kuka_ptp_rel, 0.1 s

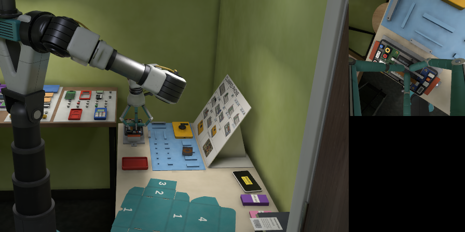R joints 52 47 -73 101 -121 71 13, 497 -130 836, 19 13 -97, -75 -62 -23, 12, tips 0 -12 168, 11 6 168, -11 6 168. Torso joints 461. Base. Camera -912 -1261 1677, 77 50 -39, 56 -82 4

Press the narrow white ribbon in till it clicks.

PTP_REL {A1 -0.33, A2 0.65, A3 -0.04, A4 0.74, A5 -0.15, A6 -0.21, A7 0.20}
GRIP(3.6)
SET_thumb({thumb_x 0.0, thumb_y 2.0, thumb_z 0.0})
SET_index({index_x -2.0, index_y -1.0, index_z 0.0})
SET_middle({middle_x 1.0, middle_y -1.0, middle_z 0.0})
